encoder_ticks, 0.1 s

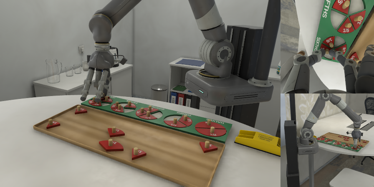R joints 0 20 -7 111 -7 55 -86, 559 -37 48, 4 5 -100, 50 86 6, 10, tips 0 -18 176, 30 121 160, 0 15 178, -30 117 163. Torso joints 920. Base. Camera 666 904 393, -26 -90 -35, -96 27 1
2051,2280,1973,3314,1966,2670,1071,10,0,-18,176,30,121,160,0,15,178,-30,117,163,920,0,0,2048

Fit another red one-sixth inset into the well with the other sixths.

2052,2284,1974,3317,1970,2662,1073,6,0,-17,175,30,122,159,0,13,177,-30,121,160,920,0,0,2048
